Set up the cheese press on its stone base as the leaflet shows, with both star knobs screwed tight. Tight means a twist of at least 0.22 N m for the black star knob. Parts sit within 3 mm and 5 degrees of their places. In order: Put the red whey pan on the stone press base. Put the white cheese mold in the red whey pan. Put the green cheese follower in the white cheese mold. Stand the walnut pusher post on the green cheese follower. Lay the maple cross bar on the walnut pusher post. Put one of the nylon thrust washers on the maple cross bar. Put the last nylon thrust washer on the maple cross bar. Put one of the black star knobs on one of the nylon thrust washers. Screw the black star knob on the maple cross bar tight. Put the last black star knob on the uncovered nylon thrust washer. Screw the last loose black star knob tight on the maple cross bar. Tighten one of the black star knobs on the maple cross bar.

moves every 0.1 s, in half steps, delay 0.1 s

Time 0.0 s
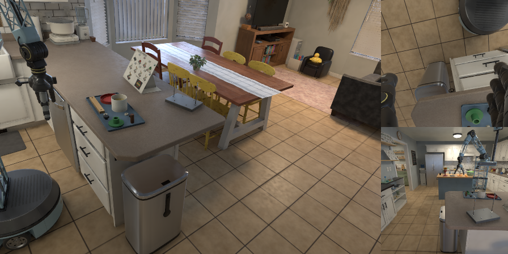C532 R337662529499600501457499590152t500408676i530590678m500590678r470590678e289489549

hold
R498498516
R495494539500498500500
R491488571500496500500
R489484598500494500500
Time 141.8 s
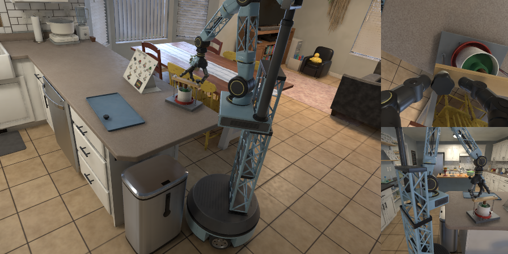C532 R532672694500600500405500533046t500464676i530625657m500534678r470624657e582520631

R500500500502420499500
R502500499500420500500
R502500499499420498500
R500500500501420497500
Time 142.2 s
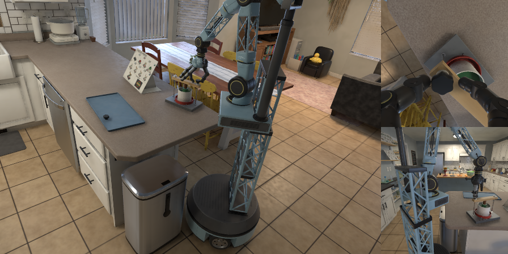C532 R532672694500600500404500472046t500464676i530625657m500534678r470624657e583520631

R498500501502422499500
R500500500500422500500
R502500499500420500500
R500500500500420500500
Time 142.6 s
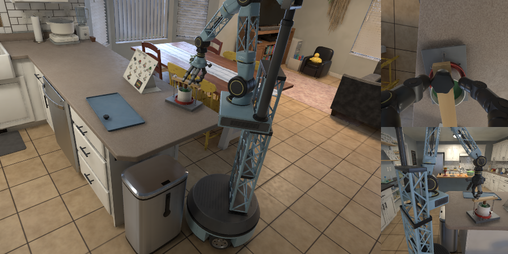C532 R532672694500600500437500422046t500464676i530625657m500534678r470624657e583520631

R500500500500420500500
R500500500502420499500
R500500500502420499500
R502500499501426497500
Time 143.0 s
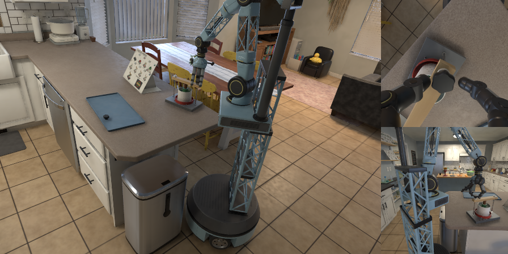C532 R532672694500600500494500400046t500464676i530625657m500534678r470624657e583520631

R500500500499436498500
R500500500500456500500
R500500500500482500500
R502500499500496500500
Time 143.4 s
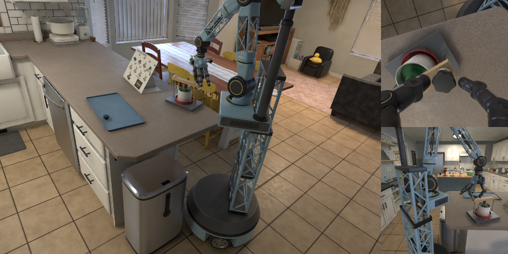C532 R532672694500600500541500409046t500464676i530625657m500534678r470624657e583520631

R500500500
hold
R500498500500502500500t500503500m500497500
R498500501500504500500t500506500m500493500
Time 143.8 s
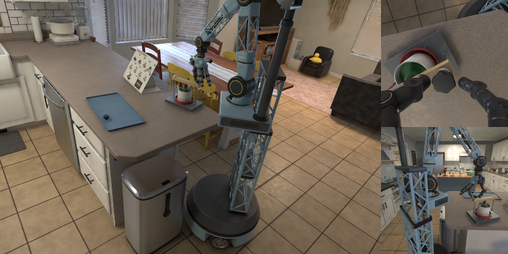C532 R532672694500600500543500410046t500464676i530625657m500534678r470624657e583520631

R499500503500506500500t500510500m500495500
R499500503500508500500t500504500m500495500
R500500500500514500500t500504500m500495500
R500500500500524500500t500502499i500499501m500494498r500499501
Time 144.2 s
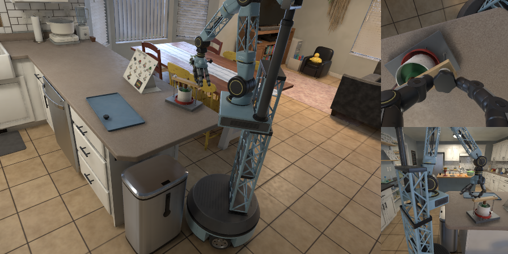C532 R532672694500600500540500408035t500470676i530625657m500529678r470624657e583520632

R500500500500540500500t500507498i500496503m500487496r500496503
R500500500500562500500t500512496i500492507m500481493r500493506
R500500500501576502500t500513496i500492506m500480493r500492506
R500498500501580502500t500514496i500492506m500480493r500492506
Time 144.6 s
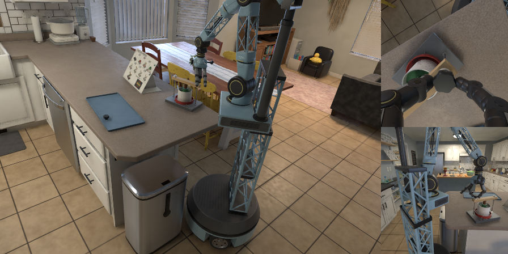C532 R532672694500600500508500400032t500471676i530621660m500526678r470621659e583520632

R500498500498580501500i500492506r500492506
R499500498498578501500i500492505r500492505
R499498498500578500500i500492505r500492505
R499498498500580500500i500492505m500481494r500492505
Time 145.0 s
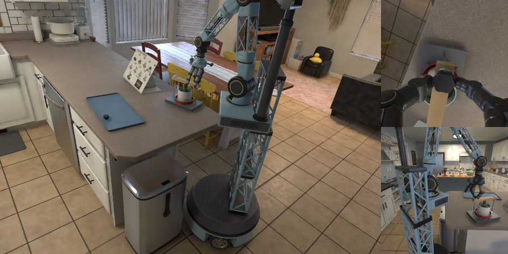C532 R532673695500600500450500413031t500471676i530611668m500526677r470611667e583520632

R498500496498580501500i500492505r500493504
R498500496499578503500i500492504m500482494r500493504
R498500496499578503500r500493504
R498500494498580501500
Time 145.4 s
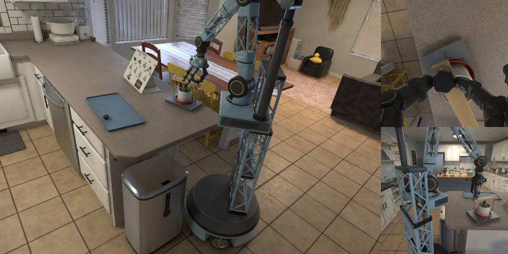C532 R532672695500600500409500457031t500471676i530601674m500525678r470602672e582520632

R498500494498580501500i500496502r500494503
R496500495501580502500
R496500495501578502500
R496500495499578503500
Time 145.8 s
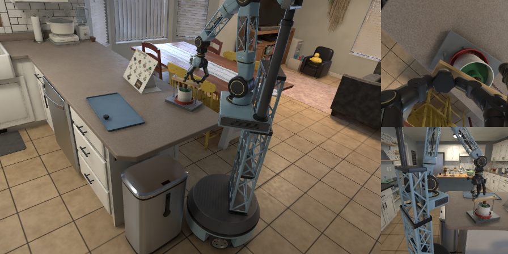C532 R532672695500600500402500517031t500471676i530596676m500525678r470596676e582520631

R494500496499580503500
R494500496499580503500
R494500496500580500500
R492500497500580500500
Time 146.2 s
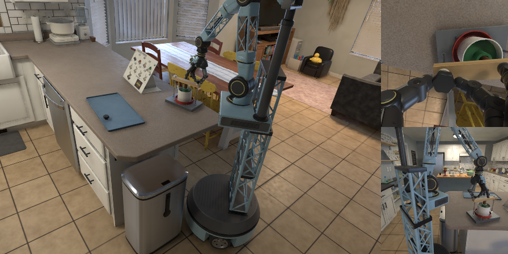C532 R533672695500600500429500570031t500471676i530595677m500525678r470595676e582520631

R492500497501578502500
R492500497501578502500
R492500497501580502500
R491500499501580502500
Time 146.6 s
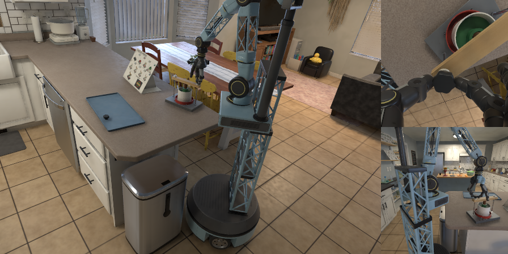C532 R533673695501600500482500598031t500471676i530595677m500526678r470595676e582520631

R491500499501578502500
R492500501501578502500
R492500501501580502500
R492500501501580502500
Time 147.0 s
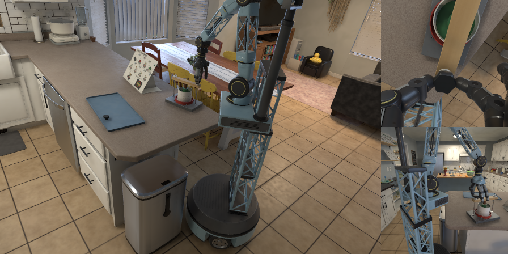C532 R533673694501600500541500591031t500472676i530595677m500526678r470595676e582520631

R493500503501580502500
R493500503501578502500
R494500502501578502500
R495500504501580502500
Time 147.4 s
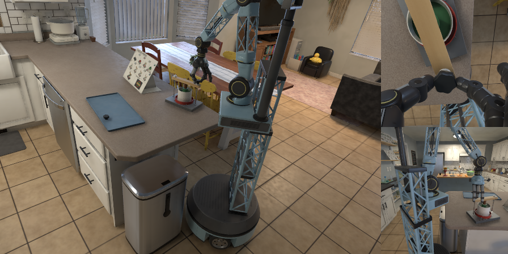C532 R533673694500600500586500551031t500473676i530595677m500527678r470595676e582520630

R495500504501580502500
R497500503501580502500m500479493
R497500503500578500500
R497500503498568501500
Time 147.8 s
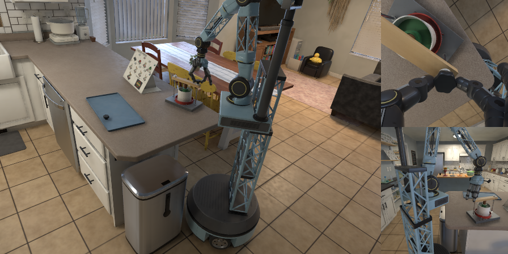C532 R532673694500600500600500500031t500473676i530595677m500527678r470595676e582520630

R499500503501554502500
R499500503501532502500
hold
hold
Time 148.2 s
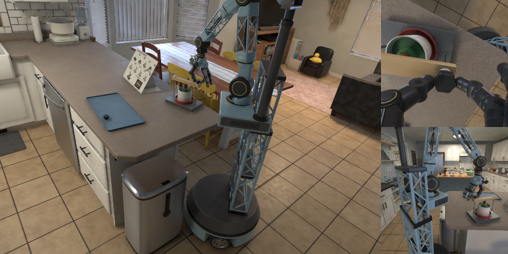C532 R532673694500600500589500454031t500472676i530595677m500527678r470595676e581520630

Rt500509497m500484495
R501500502500494500500t500503499m500495499
R501500502500486500500t500499500m500501500
R501500502502476499500
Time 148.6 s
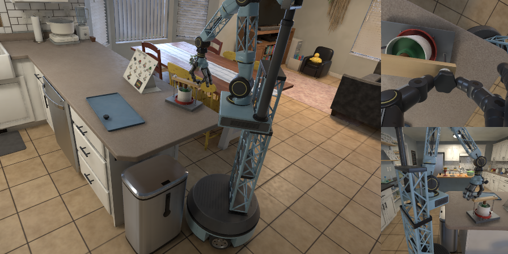C532 R532673694500600500589500454032t500472676i530595677m500527678r470595676e581520630

R501500502502452499500t500499500
R500500500500430500500t500499500m500501500
R498500501500422500500t500497500m500503500
R498500501500422500500t500493500i500510495m500505500r500510495
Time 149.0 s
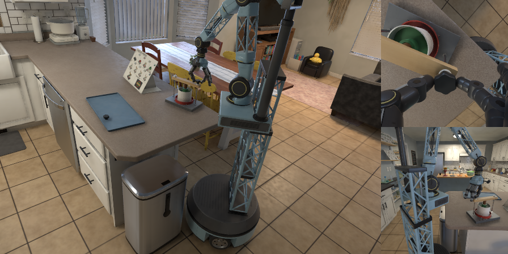C532 R532673694500600500599500487036t500470676i530595677m500529678r470595676e581520630

R500500500500420500500t500494500i500517491m500505500r500517491
R500500500500418500500t500496500i500521487m500502500r500517491
R500498500500418500500i500518487r500516489
R500500500502418499500i500512491r500514490
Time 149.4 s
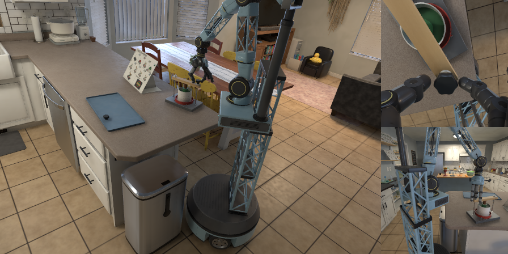C532 R532673694500600500588500547046t500465676i530610668m500534678r470609669e581520631

R500500500502418499500i500508493r500511492
R500500500500418500500i500505496
R498500501499418498500r500502498
R498500501499420498500i500504496r500501499
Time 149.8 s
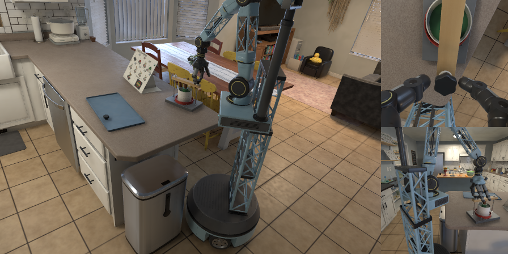C532 R532673694500600500544500590046t500464676i530622660m500534678r470624658e582520631

R500500500500420500500i500502498r500502498
R502500499500418500500r500503497
R500500500502418499500i500503497
R498500501502418499500
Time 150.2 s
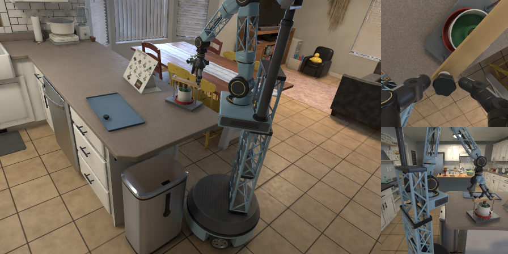C532 R532673694500600500483500599046t500464676i530622659m500534678r470622659e582520631

R500500500500418500500r500504496
R500498500499418498500
R500498500499418498500
R500500500500418500500
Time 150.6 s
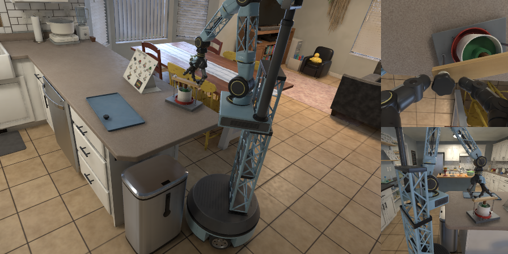C532 R532673694500600500428500569046t500464676i530622659m500534678r470622659e582520631

R502500499500418500500
R499500498502418499500
R499500498502418499500
R500500500499418498500
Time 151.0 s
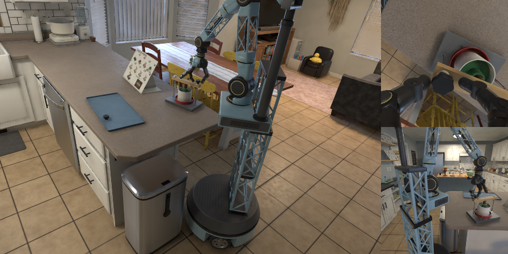C532 R532673694500600500401500513046t500464676i530622659m500534678r470622659e582520631

R501500502499418498500
R500500500500418500500
R501500497500420500500
R502500499502422499500
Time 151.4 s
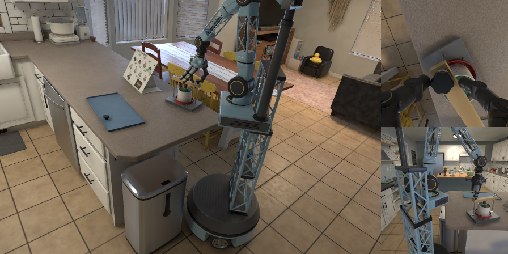C532 R531673694500600500412500452046t500464676i530622659m500534678r470622659e582520631

R501500502502422499500
R500500500500422500500
R500500500500422500500
R500500500502430499500
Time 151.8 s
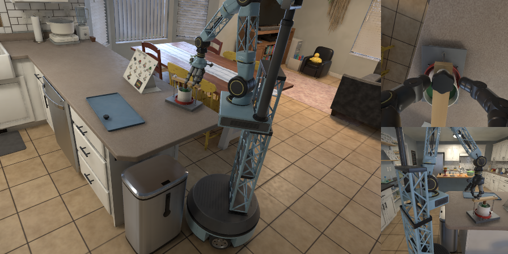C532 R532673694500600500455500411046t500464676i530622659m500534678r470622659e583520631

R500500500502442499500
R500500500499464498500
R500500500499486498500
R500500500500498500500
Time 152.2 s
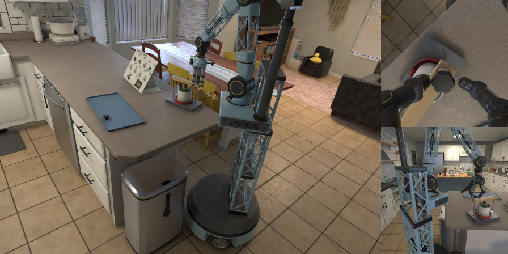C532 R532673694500600500497500400046t500464676i530622659m500534678r470622659e583520631

hold
Rt500501500i500502498m500498500r500503498
R499500503500502500500t500504500m500495500
R499500503500504500500t500508500m500494500
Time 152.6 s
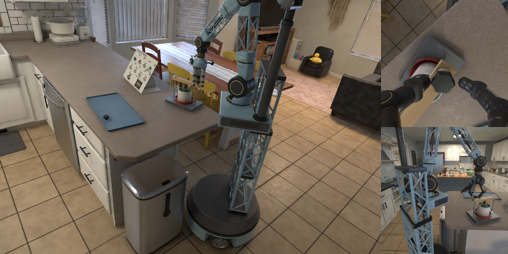C532 R532673694500600500498500400046t500464676i530622659m500534678r470622659e583520631

R501500502500506500500t500505500m500494500
R500500500500508500500t500505500m500494500
R498500501500518500500t500501499m500498499
R500500500500528500500t500505498i500501499m500493497r500497503
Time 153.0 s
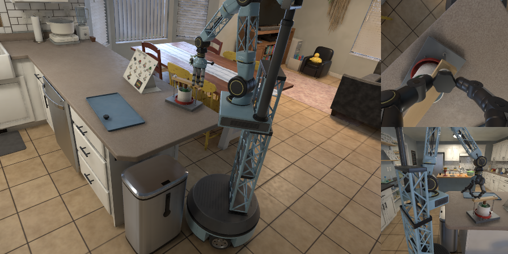C532 R532673694500600500494500400035t500469676i530621660m500528678r470624657e583520632

R500500500500548500500t500509497i500497502m500488495r500493506
R500500500500568500500t500512497i500493505m500483495r500493506
R500498500501580502500t500513496i500493506m500483494r500492506
R501498497499582503500t500513496i500496503m500482494r500492506
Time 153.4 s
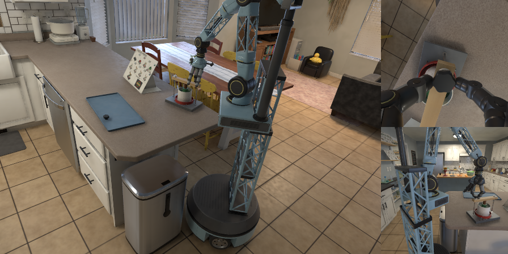C532 R532673695500600500459500409032t500470675i530615665m500525677r470619662e582520632

R501498497498580501500i500498501m500483494r500492506
R499500498498580501500i500498501r500492505
R498500496500582500500i500496502r500492505
R498498496500582500500i500494503r500492505
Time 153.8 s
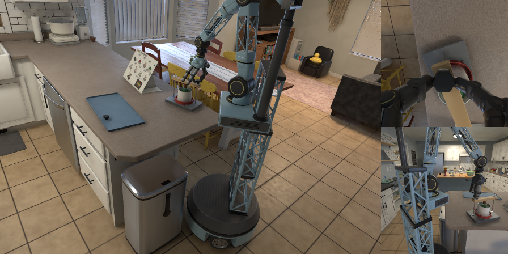C532 R532673695500600500418500443031t500470675i530610669m500525677r470611668e582520632

R498500496498580501500i500494504r500492505
R498500494499580503500i500493504r500493504
R498498494501582502500
R496498495501582502500i500498501m500484495
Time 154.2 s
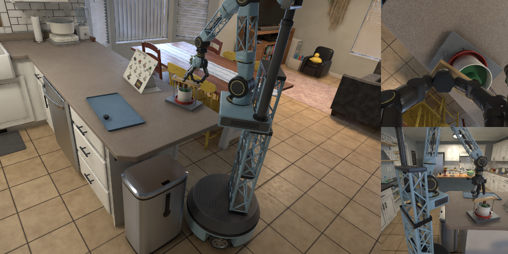C532 R532673695500600500400500509031t500470675i530603673m500524677r470600674e582520632

R496500495499580503500i500498500
R496500495499580503500
R493500494498582501500i500498501r500499500
R493500494498582501500i500496502
